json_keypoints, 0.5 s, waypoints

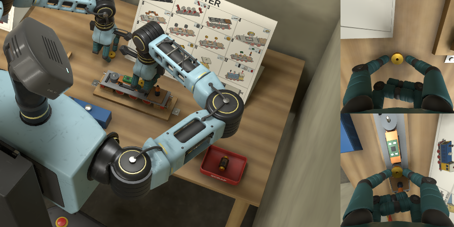R 447 -46 93, 1 0 -100, 100 2 1, 19, tips 18 -18 131, 19 18 133, -19 -19 81, -19 12 104. L 533 163 17, 0 0 -100, -98 -18 0, 32, tips 19 24 131, 19 -24 131, -19 19 81, -19 -12 104. Base. Camera -388 -540 1459, 48 24 -84, 52 -85 6
{"right": {"points": [446.6, -46.4, 213.0, 427.7, -46.8, 92.9, 467.1, -45.8, 93.2], "thumb": [17.9, -17.9, 131.0], "index": [18.6, 17.7, 132.7], "middle": [-18.6, -19.3, 80.9], "ring": [-18.6, 11.6, 104.2]}, "left": {"points": [532.9, 162.5, 136.5, 507.5, 158.2, 16.5, 558.7, 167.4, 16.6], "thumb": [18.6, 24.0, 131.0], "index": [18.6, -24.2, 130.9], "middle": [-18.6, 19.3, 80.9], "ring": [-18.6, -11.6, 104.4]}, "base": [0.0, 0.0, 0.000]}

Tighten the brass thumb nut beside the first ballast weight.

{"right": {"points": [431.3, -39.6, 213.0, 424.3, -29.5, 93.0, 438.9, -49.5, 93.1], "thumb": [18.1, -6.6, 127.0], "index": [18.6, -0.9, 125.7], "middle": [-18.6, -20.7, 85.3], "ring": [-18.6, 20.6, 90.7]}, "left": {"points": [533.6, 162.9, 136.7, 507.6, 158.6, 16.8, 558.8, 167.9, 16.7], "thumb": [18.6, 24.2, 131.1], "index": [18.6, -23.7, 131.6], "middle": [-18.6, 20.9, 85.2], "ring": [-18.6, -20.5, 91.2]}, "base": [-0.1, 0.0, 0.000]}
